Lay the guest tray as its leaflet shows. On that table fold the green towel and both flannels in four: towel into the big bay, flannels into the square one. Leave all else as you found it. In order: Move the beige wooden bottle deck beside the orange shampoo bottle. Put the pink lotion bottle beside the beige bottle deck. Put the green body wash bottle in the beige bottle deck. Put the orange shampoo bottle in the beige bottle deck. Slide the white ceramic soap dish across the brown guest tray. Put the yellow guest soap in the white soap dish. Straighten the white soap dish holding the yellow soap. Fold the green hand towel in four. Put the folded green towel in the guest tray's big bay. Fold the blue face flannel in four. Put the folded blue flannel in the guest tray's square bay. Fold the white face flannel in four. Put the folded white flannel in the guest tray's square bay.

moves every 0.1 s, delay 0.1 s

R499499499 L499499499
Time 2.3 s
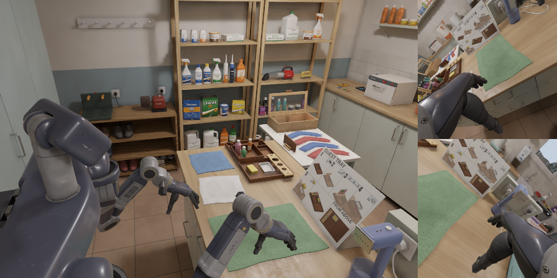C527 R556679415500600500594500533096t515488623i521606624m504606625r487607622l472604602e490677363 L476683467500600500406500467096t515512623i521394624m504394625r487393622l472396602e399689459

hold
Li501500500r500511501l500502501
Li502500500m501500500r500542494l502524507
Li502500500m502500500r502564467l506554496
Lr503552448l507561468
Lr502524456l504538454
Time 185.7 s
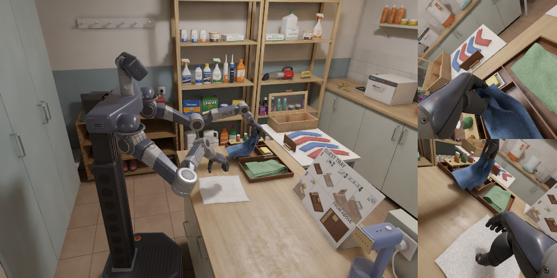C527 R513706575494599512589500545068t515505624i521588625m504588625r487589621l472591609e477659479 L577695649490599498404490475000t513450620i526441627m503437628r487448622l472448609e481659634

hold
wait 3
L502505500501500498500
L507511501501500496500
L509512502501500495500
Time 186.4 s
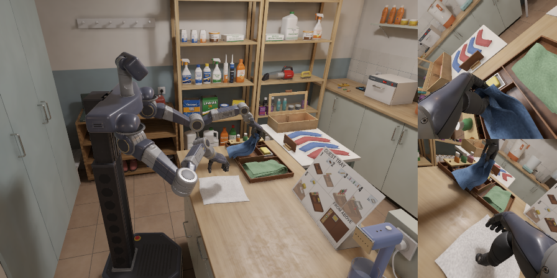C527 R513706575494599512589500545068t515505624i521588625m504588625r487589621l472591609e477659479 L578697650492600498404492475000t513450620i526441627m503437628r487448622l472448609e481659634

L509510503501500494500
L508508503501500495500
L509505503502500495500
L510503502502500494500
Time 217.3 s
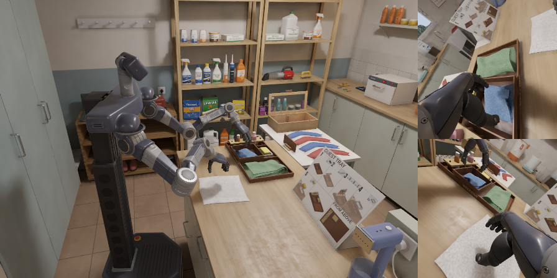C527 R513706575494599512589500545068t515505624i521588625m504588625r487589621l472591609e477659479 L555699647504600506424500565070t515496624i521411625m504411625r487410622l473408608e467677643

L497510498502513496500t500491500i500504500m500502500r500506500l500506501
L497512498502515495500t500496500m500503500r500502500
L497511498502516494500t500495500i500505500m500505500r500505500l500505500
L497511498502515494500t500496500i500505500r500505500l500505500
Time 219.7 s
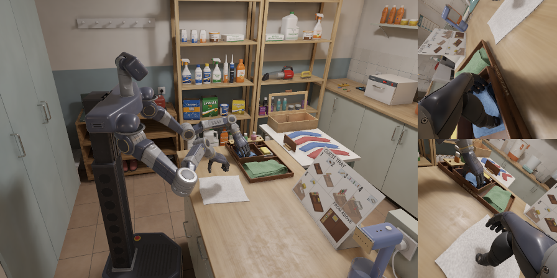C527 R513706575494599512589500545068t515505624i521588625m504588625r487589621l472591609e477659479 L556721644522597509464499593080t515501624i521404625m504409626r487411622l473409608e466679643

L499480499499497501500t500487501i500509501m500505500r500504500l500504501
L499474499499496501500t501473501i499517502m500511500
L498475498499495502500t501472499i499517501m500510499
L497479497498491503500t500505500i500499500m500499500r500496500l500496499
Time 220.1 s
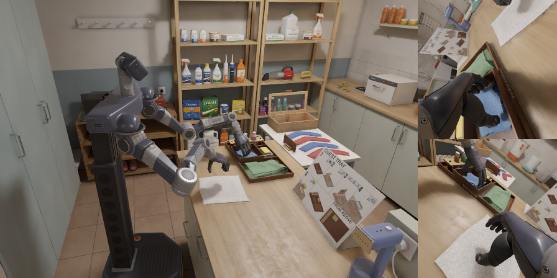C527 R513706575494599512589500545068t515505624i521588625m504588625r487589621l472591609e477659479 L556714643520597509461499592067t515492625i521409625m504410625r487412622l473411609e467678643

L495484496497487503500t499515500i501495500m500496501r500496500l500497499
L494487496497485503500m500496501
L494488496497484503500t500506499r500500499
L494489495497484503500l500502501
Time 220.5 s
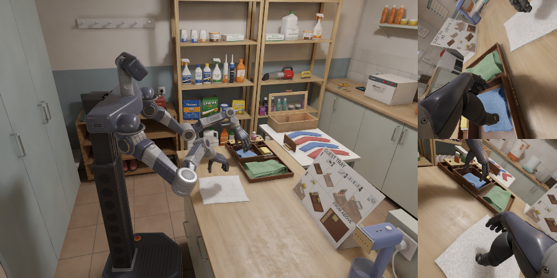C527 R513706575494599512589500545068t515505624i521588625m504588625r487589621l472591609e477659479 L554706642514599509445501583069t515495625i521411626m504410626r487409622l473409608e466680642

L494489495497484504500t500499500m500501500r500501500l500500501
L493489495497484504500t500495501i499501500m500502500
L493489495497484503500t500499500r500501500
L494489495497484503500t500496500i500499500m500501500
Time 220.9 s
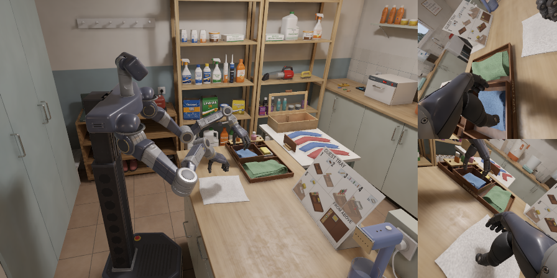C527 R513706575494599512589500545068t515505624i521588625m504588625r487589621l472591609e477659479 L552702640507600507426501567069t515495625i521411626m504411626r487410622l473409609e464683639

L494490496497485503500t500490500i500503500m500502500l499499500
L496494497498491502500t500501500i500501500m500500499
hold
Lm500499500
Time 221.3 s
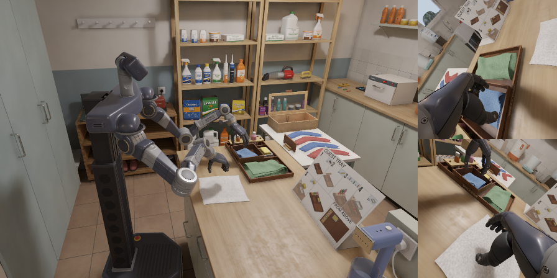C527 R513706575494599512589500545068t515505624i521588625m504588625r487589621l472591609e477659479 L550698638502600503414500551060t515488625i521413626m504413626r487411621l472410609e463685637

L499499500i500499499
hold
hold
R503503485500504499500 L490500484498494500500
R507506470500508499500 L481502469497488500500
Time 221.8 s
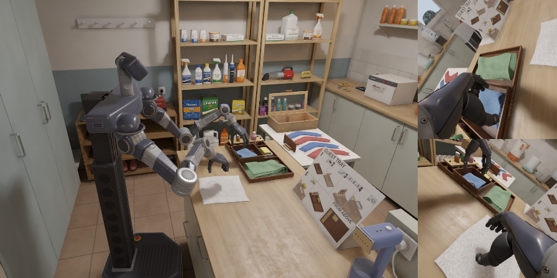C527 R513706575494599512589500545068t515505624i521588625m504588625r487589621l472591609e477659479 L550698638502600503414500551067t515494625i521412625m504412625r487411621l472409609e463685637

R507507464501509499500e481504477 L477502463496485500500
R506507465501509499500e481503479 L477501463496485500500
R507508466500509499500e481504481 L478502464496486500500
R508508467500509499500e480505483 L479503465496486500500
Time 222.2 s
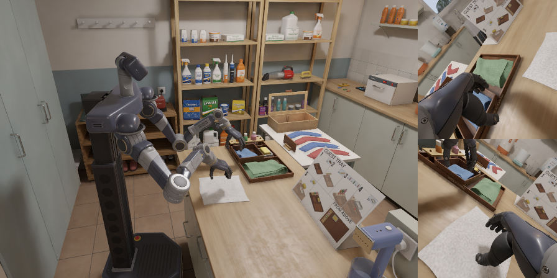C527 R517709561497599514594498533068t515505624i521588625m504588625r487589621l472591609e469662469 L541699623502600498405503532067t515494625i521411625m504412625r487411621l472409609e454694629

R508507467500509499500e480505484 L479505465496485500500
R508507467500509499500e480504485 L478506466496486500500
R507508467500508499500e480503486 L480508468497489500500
R507507469500508498500e482503488 L482510471498491500500
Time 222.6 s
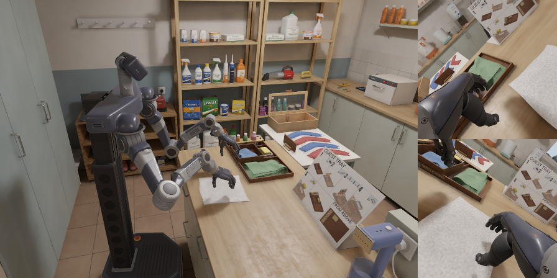C527 R521712546500599515598497520068t515505624i521588625m504588625r487589621l472591609e460664462 L532701607504600492401505510067t515494625i521411625m504412625r487411621l472409609e444700622

R504504481500505499500 L483513474498492500500
L484515475498493500500
L485515476498494500500
L485515476498494500500
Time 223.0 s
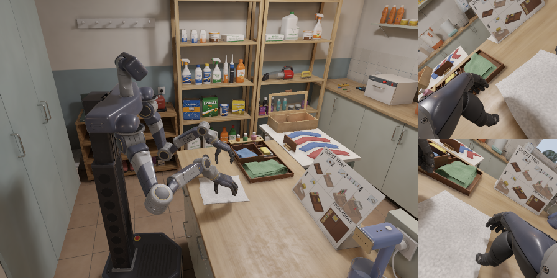C527 R523714537502599515599496513068t515505624i521588625m504588625r487589621l472591609e454664458 L524707595505599490400505497067t515494625i521411625m504412625r487411621l472409609e435703619

L484516476498494500500
L485515477498494500500
L491508486
L496502496
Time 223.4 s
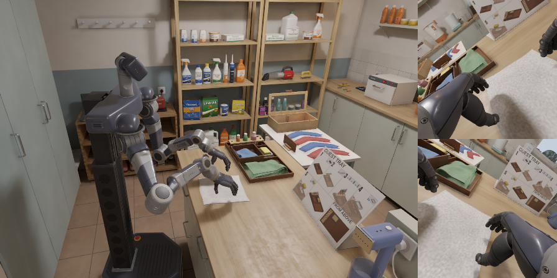C527 R523714537502599515599496513068t515505624i521588625m504588625r487589621l472591609e455664458 L518714584506599488401505487067t515494625i521411625m504412625r487411621l472409609e428705618

hold
hold
hold
hold
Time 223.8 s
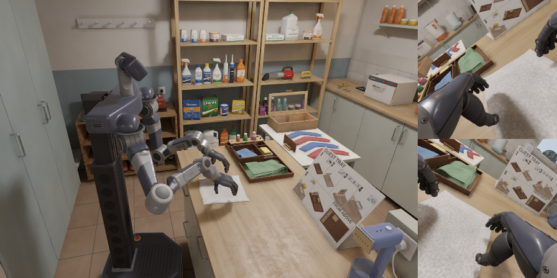C527 R523714537502599515599496513068t515505624i521588625m504588625r487589621l472591609e455664458 L517714583506599487401505487067t515494625i521411625m504412625r487411621l472409609e428705618

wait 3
R499500502
hold
R499499501
hold
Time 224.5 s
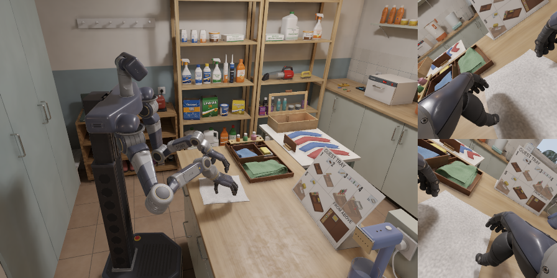C527 R523715537502599515599496513068t515505624i521588625m504588625r487589621l472591609e455665459 L517714583506599487401505487067t515494625i521411625m504412625r487411621l472409609e428705618

R499501500 L499501500
R500508499 L500509499500499500500
R500516499 L500517498
R500518499 L499518498
R500516499 L498516499
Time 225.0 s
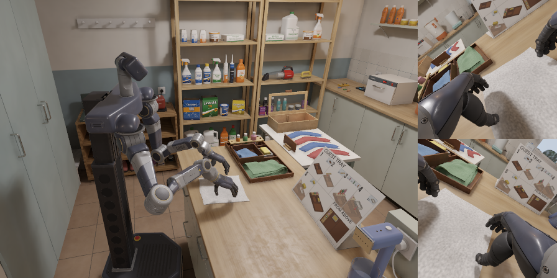C527 R524718537502599515599496513068t515505624i521588625m504588625r487589621l472591609e454666459 L518718582506599487401505486067t515494625i521411625m504412625r487411621l472409609e426705618

R500514500 L499514500
R499512501 L499512501
R498507501 L499507502
hold
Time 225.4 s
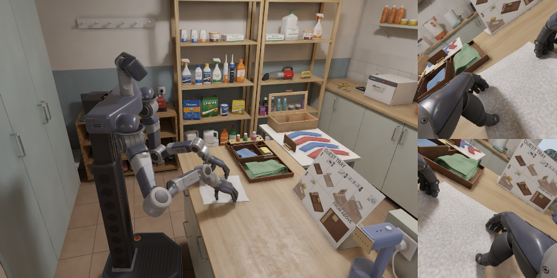C527 R524725537503599515599495513068t515505624i521588625m504588625r487589621l472591609e452670460 L518724582507599487401505486068t515495625i521411625m504412625r487411621l472409609e424706618

Rt500507500i500495500m500495500r500494500l500494501 Lt500495500i500506500m500505500r500505500l500505500
L499505501500499500500
Ri500495500l500495500 Li500506500m500505500r500505500l500505500
Ri500495500m500495500r500495500l500497500 Li500506500m500505500r500505500l500505500
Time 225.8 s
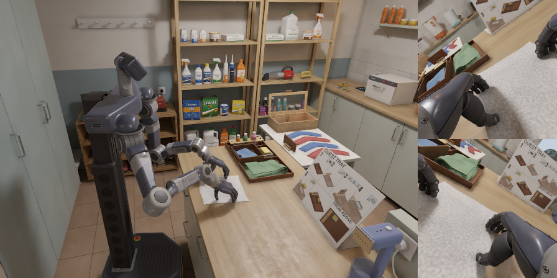C527 R524725537502599515599496513064t515507624i521584625m504586625r487584621l472586610e452670460 L517724582506599487401504485064t516494624i521416625m504415625r487415621l472414609e424706618

Rt500506500i500495500m500495500r500495500l500496500 Lt500495500i500506500m500505500r500505500l500506500
Ri500495500m500495500r500495500l500496500 Lm500505500r500505500l500506500
Ri500495500m500495500r500495500l500496500 Lt500499500i500505500m500505500r500505500l500505500
Rt500506501i500495500m500495500r500495500l500496500 Li500504500m500505500r500505500l500506500
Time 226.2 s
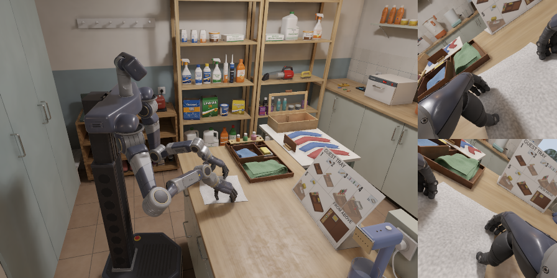C527 R524725537502599515599496513057t515509624i521578625m504583625r487579621l472581610e452670460 L517724582506599487401504485058t515494624i521422625m504419625r487420621l472420609e424706618

Rt500507501i500495500m500495500r500495500l500496500 Li500504500m500505500r500505500l500506500
Rt500502500i500495500m500495500r500495500l500496500 Li500504500m500505500r500505500l500505500
Ri500495500m500495500r500495500l500496500 Li500504500m500505500r500505500l500505500
R500504500t500501500i500495500m500495500r500495500l500496500 Li500504500m500505500r500505500l500505500
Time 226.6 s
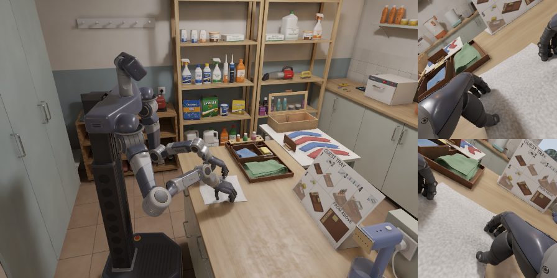C527 R524725537502599515599496513051t515510625i521572625m504578625r487573621l472576609e452670460 L518724582507599487401505485054t516495624i521427625m504423625r487426621l473427609e424706618

Ri500495500m500495500r500495500l500496500 Li500504500m500505500r500505500l500505500
Ri500495500m500495500r500495500l500495500 Li500504500m500505500r500505500l500505500
Ri500495500m500495500r500495500l501495500 Li500504500m500505500r500505500l500505500
Ri500495500m500496500r500495500l501494500 Li500504500m500505500r500505500l500505500
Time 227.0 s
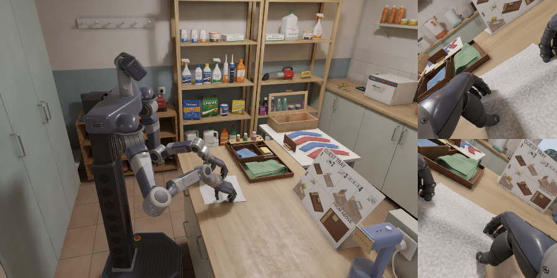C527 R524725537502599515599496513046t515508624i521566625m504573625r487567621l472571610e452670460 L518724582507599487401505485049t516495624i521432625m504428625r487433621l473433609e424706618

Ri500495500m500496500r500495500l500494500 Li500504500m500505500r500505500l500505500
Ri500495500m500496500r500495500l500495500 Li500504500m500505500r500505500l500505500
Ri500495500m500496501r500495500l500494500 Li500504500m500505500r500505500l500505500
Ri500495500m500496501r500495500l500494500 Li500504500m500505500r500505500l500505500
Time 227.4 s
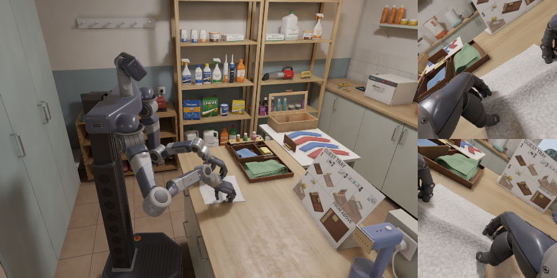C527 R524725537502599515599496513041t515509624i521560626m504568625r487561622l472564610e452670460 L518724582507599487401505485044t516495624i521437625m504434625r487439621l472440609e424706618

Ri500494500m500496500r500495500l500494500 Li500504500m500505500r500505500l500505500
Ri500494500m500495500r500495500l500494500 Li500504500m500505500r500505500l500505500
Ri500494499m500495500r500494500l500494500 Li500504500m500505500r500505500l500505500
Ri500493499r500494500l500494500 Li500504500m500505500r500505500l500505500
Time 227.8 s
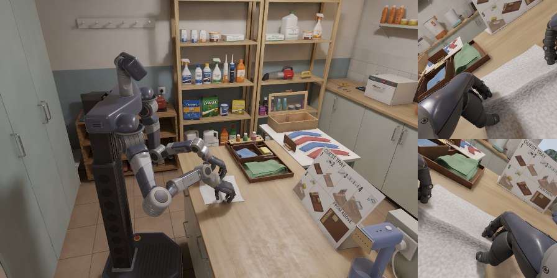C527 R524725537502599515599496513035t515509624i521554626m504563625r487556622l472557610e452670460 L518724582507599487401505485039t516495624i521442625m504439625r487445622l472446609e424706618

Rm500496500r500494500l500494499 Li500505500m500505500r500505500
Rm500496500r500495500 Li500505500m499504500r500505500
Rm500496501 Li500505500m499504500r500504500
Rm500496501 Li500505499m500504500
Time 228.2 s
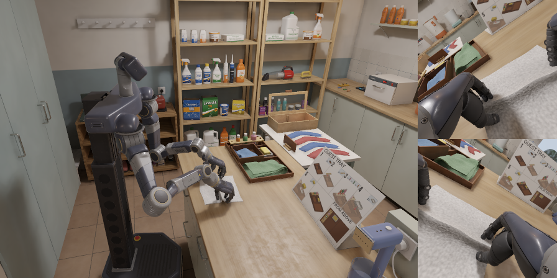C527 R524725537503599515599496513029t515509624i521548625m504557625r487549622l472549609e452670460 L518724582507599487401505485033t516494624i521447625m504445625r487451622l472451609e424706618

Rm500496501 Li500505498m500504500
Rm500495500 Li500503499m500504500
Rm500495500 Lm500504500
Rm500495500 Lt500480499m500501500
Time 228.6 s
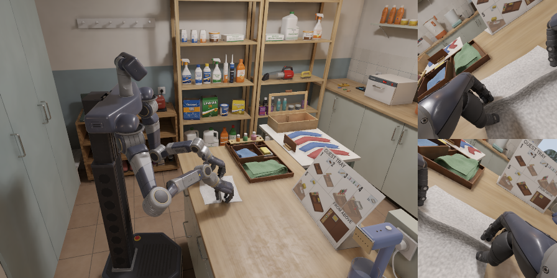C527 R524724537503599515599495513026t515509624i521547625m504552625r487547621l472549609e452670460 L518724582507599487401505485028t516494624i521453624m504450625r487453621l472451609e424706618

Rt500514500i500501500m500501500 Lt501463495i499509496m501504498
Rt501529496i499493497m500498498 Lt503450486i498518491m501509495
Rt503544489i498485493m500494496 Lt504456483i497520489m501512494
Rt504547482i497480489m501489495 Lt504462483
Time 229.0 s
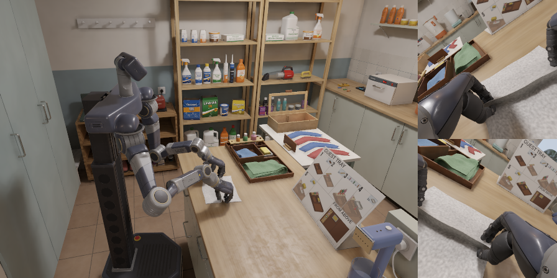C527 R524725537502599515599496513014t516518624i521546624m505549624r487547621l472549609e452670460 L517724582507599487401505485003t516473623i520456623m504454623r487454621l472451609e424706618

Ri497481489m501489495 Lt504462483m501509496
Rt504540482m502490496 Lt504461482
R499500500t504541481 L499501501t504461482i497519489
R499496500e502494498 L499497501t504460482
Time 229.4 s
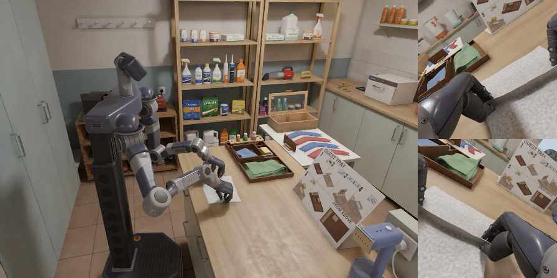C527 R524725537503599515599496513002t516528624i521545624m504544623r488545621l472549609e452670460 L518724582507599487401505485001t517471623i521456624m504456624r488455621l472451609e423706618

R500492500t504541481e503492497 L499493501
R499488501e503494498 L499489501
R498490501 L498490500
R499495500t504541480 Lt503461481
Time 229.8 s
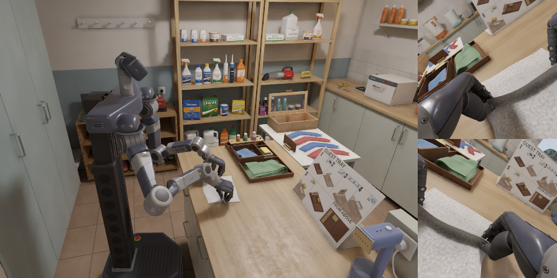C527 R524722537502599515599496513001t516530624i521546624m504544624r487547622l472549609e453668459 L518722582506599487401504485000t517470624i521454624m504456624r487453622l472451609e424705618

R499498500 L499499501
hold
hold
hold
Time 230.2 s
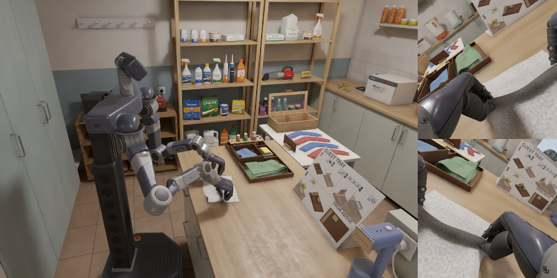C527 R524721537503599515599496513001t516530624i521546624m504544624r487547622l472549609e453667459 L517721582507599487401505485000t517470624i521454624m504456624r487453622l472451609e425705618

hold
hold
L499500501
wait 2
R491485498499499503500 L491484501500501503500
R483469496499499505500 L482469500499501506500
R480464496499499506500 L479464499499501506500
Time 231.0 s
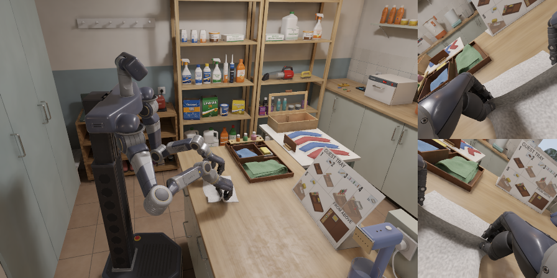C527 R522718536501599514599498513001t516530624i521546624m504544624r487547622l472549609e453665458 L516718582505599487401503486000t517470624i521454624m504456624r487453622l472451609e426705618

R480465496499499507500e505475490 L479465500499501506500
R483468495499499508500e506474492 L483468501499501508500
R490475496498499508500 L489475503499501509500
R505496498498498508500 L504496505499501508500
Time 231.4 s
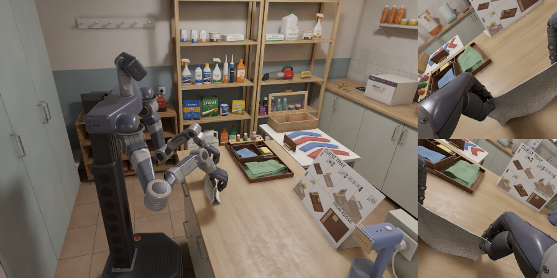C527 R514703535491599514599507515001t516530624i521546624m504544624r487547622l472549609e455656454 L507703581495599485401493487000t517469624i521454624m504456624r487453622l472451609e434703616

R520516500498498508500 L519517506500501508500
R527525501498499508500 L526526507500501508500
R528527502498499507500 L527527508499501508500
R527527502498499507500e520503519 L526527508499500507500
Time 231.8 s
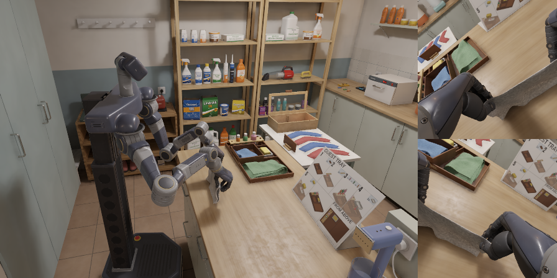C527 R520707535478597512597520517001t516530624i521546624m504544624r487547622l472549609e462654459 L513707582483597484402481489000t517469624i521454624m504456624r487453622l472451609e441701615

R526527501498499507500e521502521 L526526508499500507500
R526527501498499507500 L526526508499501507500
R525525501498500506500t504540481 L524525507499501506500t503462482i497520489
R516515499499500503500t503532488i498488494m501499498r500505500l499505501 L514516506t502470488i498512494m501501498r500495501l499496501
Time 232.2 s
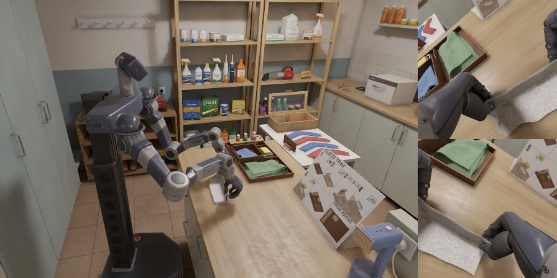C527 R531719537467594510593531518000t516530624i521546624m504544624r487547622l472549609e471656468 L524719584471594483405469491000t517469624i521454624m504456624r487453622l472451609e448697614

Rt500512497i500506500m500513501r499513501l501509501 L504506505500500501500t499489497i500492501m500487501r499486501l499490501
Rt499498500i500518501m500518501r500516501l501515501 Lt497503501i500482501m500480502r500483501l499484500
R499500497t498494500i499519501m500515500r501511500l500515500 Lt496506501i500482500m500483501r501489499l500487500
Rt498491501i499516499m500514500r501509499l500508499 Lt496510501i498485498m500486500r501491499l501493499
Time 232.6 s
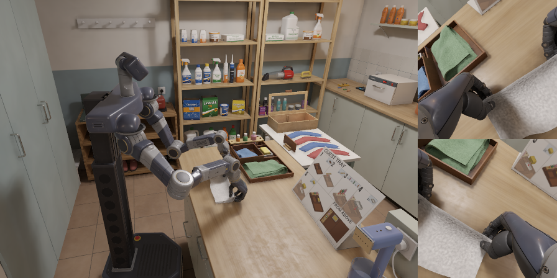C527 R535723538464593509592534518006t517534623i522555625m504556625r487558622l472558610e473657472 L528723585468593482406466492006t518465623i522444626m504445625r487442623l472442610e451696614

Rt499495501i499507500m500507501l500506499 Lt499505501i499494500m500494500l501494499
Ri500500499m500503501 Lt500501500i499499500m500498500
R499499501t500501500i500498500 L500499500i500502501l500497500
R503498501t500501500 L509495501
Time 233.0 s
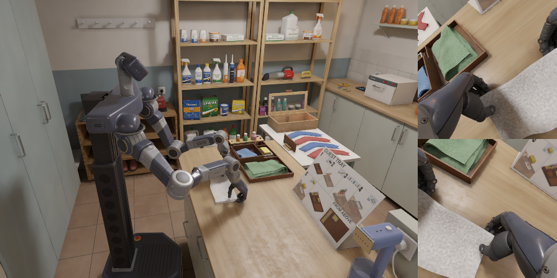C527 R535723537464593509592534518028t515526624i521569625m504568626r488567621l472568609e473657472 L528723585468593482406466492027t514474625i521432625m504432625r488433622l473432609e451696614

R508496502 L518489502500500499500t500504500i500497500m500496500r500496500l500496500
R510496502 L515475501501499492500t500507500i500493500m500493500r500492500l500492500
R510496502t500498500i500501500m500502499r500502500l500502500 L506464498502499486500t500504500i500496500m500496500r500496500l500496500
R507491501500500498500 L498471495501506489500t500509500i500491500m500491500r500491500l500492500
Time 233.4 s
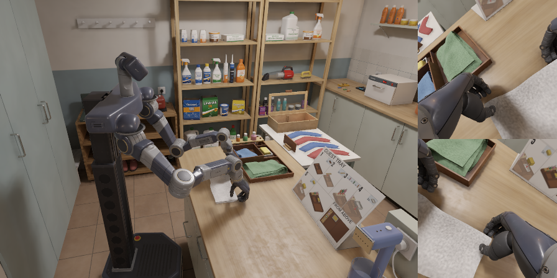C527 R538722538464593509592534518026t515527624i521567625m504567626r487567622l472569609e475657474 L534717585473595483405471491032t515476624i521430625m504430625r488429622l473427609e455693614

R505486501500501496500t500496500i500504500m500504500r500504500l500505500 L495486493500514494500t500503500i500497500m500497500r500497500l500497500
R503482501500501494500t500496500r500504500e500491495 L494495492500518496500t500510500i500490500m500490500r500490500l500490500
R501479500501501493500t500496500i500504500m500504500r500504500l500504500e497489490 L494498491499519497500t501503500i500498500m500498500r500498500l500497500
R498480496501501493500t500496500i500504500m500504500r500504500l500504500e493494488 L494499490499518497500t501510500i500490500m500490500r500491500l500491500
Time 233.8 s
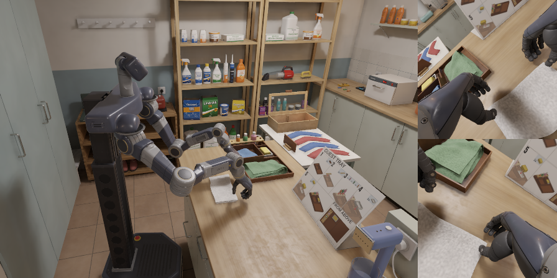C527 R541717538469595509594529517033t515523624i521570625m504571625r487571622l472573609e476654473 L534709582482598488402483507046t514483624i521423626m504422625r488422622l472420609e454694615

R495482493501500493500r500503500e490498486 L493499489500518497500t500503500i500498500m500498500r500498500l500498500
R491488488501499494500t500496500i500504500m500504500r500504500l500504500e487500484 L492499489500518496500t500510500i500490500m500490500r500490500l500494499
R489493483501498496500t500496500i500503500r500503500l500503500e484501483 L493498490499518496500t500503500i500497500m500497500r500497500l500498500
R488496481501497497500t500496500i500504500m500503500r500503500l500504500 L493498490499518497500t500511500i500490500m500490500r500489500l500490497
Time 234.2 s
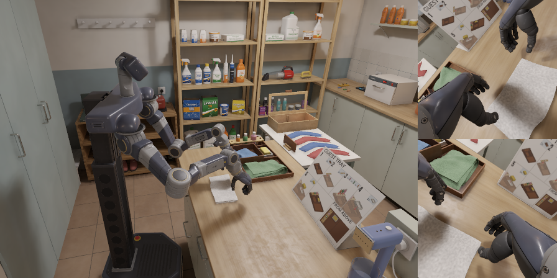C527 R540709534479597511597519518041t515519624i521575625m504575625r487575622l472577609e471652466 L531709578484598492407488535061t515491625i521415626m504415625r488415622l473413609e453695616

R488498481501498497500t500497500i500503500m500503500r500503500 L493499490499518497500t500504500i500497500m500496500r500496500l500497499
R487498481501498497500t500497500i500503500m500503500r500503500l500503500 L493499489499518497500t500511500i500489500m500489500r500489500l500491496
R487497481501497497500t501497500i500503500m500504500r500504500l500503500 L492499489500518497500t500505500i500495500m500495500r500496500l500496498
R487497481500498497500t501497500i500503500 L492499490500518497500t500511499i500491499m500488500r500490500l499491495
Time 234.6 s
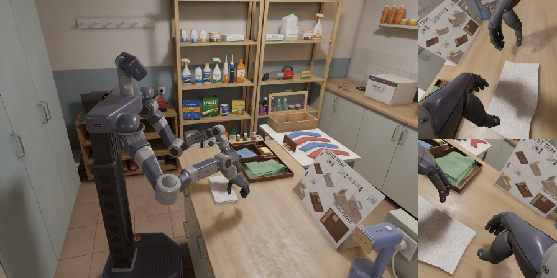C527 R535708526484598512597513521049t514515624i521579625m504579625r487579622l472581609e462654458 L529709573487599495420493559079t515500625i521406626m504406626r488405622l472406607e453695616

R487498482500498497500t500496500i500503500m500503500r500503500l500503500e481500487 L493500491499518497500t500505499m500495500r500495500l500496498
R488498482501498497500t500497500i500503500r500502500e480498487 L493500491499518496500t500511496i500488496m500488497r500488497l500491495
R488497481501498497500t500496500i500503500m500503500r500503500l501503500e478501489 L493501491499518496500t500504499i500497499m500498500r500497499l500498499
R487497481501497498500 L493502490500518497500t500508496i500493496m500492497r500492497l500494496
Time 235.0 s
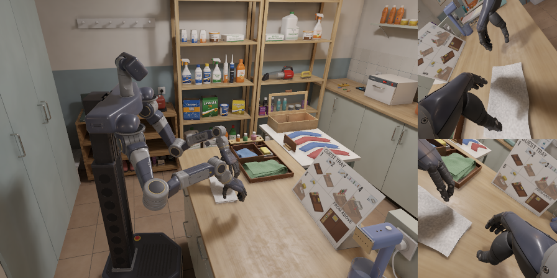C527 R531707517488599512597508525057t515511624i521582625m504582625r487583622l472585609e452655452 L526709568491600498439497580096t515510623i521396625m504395625r487395622l472396603e454694617

R487497482500497497500t500497500i500503500m500504500r500504500l500503500 L492504490500518497500r500495498
R488498481500498497500l500502500 L492506489499518497500t500504498
R488498481501498497500t500497500i500504500m500503500r500504500l500503500 L492508490499518497500t500502499
R488497482501498497500r500502500 L492509490499517496500i500499500
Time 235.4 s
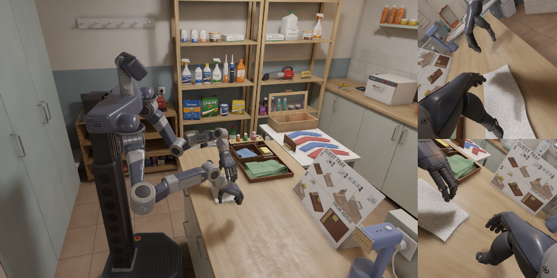C527 R525707508492599512596504528063t515508624i521586625m504586625r487587622l472589609e441656448 L523711563496600499464499593096t515518620i521389621m504388622r487388619l472391599e455693616

R488497483501498498500 L493509491500516497500t500501499
R492498490500499499500 L495506495500510498500t500500499
L498501499t500499500
hold
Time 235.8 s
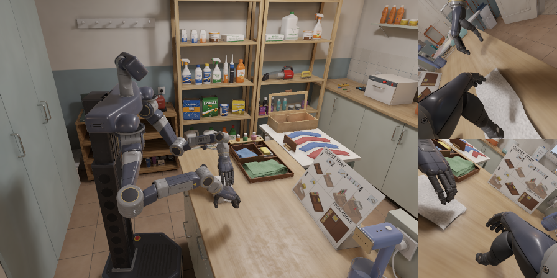C527 R521706501495599514595500531067t515506625i521588625m504588625r487589622l472591609e431657446 L521715559500600500486500599096t515519619i521388621m504387622r487387618l472390599e456692616

R500499501
hold
hold
L504499502500495500500
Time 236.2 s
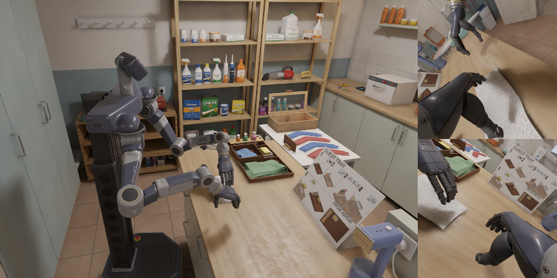C527 R521706501495599513595500531067t515506625i521588625m504588625r487589622l472590609e432657446 L521715559500600499486501599096t515518620i521388621m504387622r487387618l472390599e456692616

L509500504500490500500
L511500504500488500500
L510499504500489500500
L505499503500494500500
